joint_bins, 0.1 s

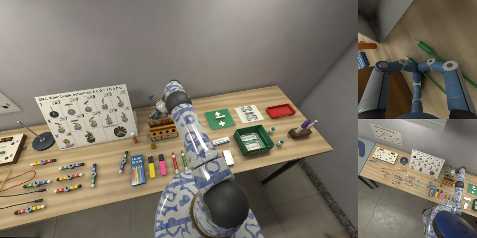R joints -9 81 -23 49 58 77 43, 622 126 7, -20 53 -82, 30 -77 -57, 6, tips 0 -11 131, 9 5 133, -10 5 132. Torso joints 576. Base. Head -14 53. Camera 12 133 812, 58 -15 -80, -24 -97 0

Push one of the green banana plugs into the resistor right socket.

128 126 128 128 127 129 129 2 128 128 128 128 128 128 128 128 128 128 128 128 128 128 128
